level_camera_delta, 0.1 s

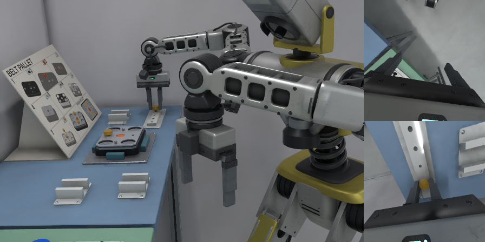R -120 487 1639, 0 100 0, -100 0 7, 24. L 24 391 788, 0 100 0, 59 0 -81, 110. Base. Camera 1373, -2 32 95, 100 5 0

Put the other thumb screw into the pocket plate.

R500495500500500500476 B500500500
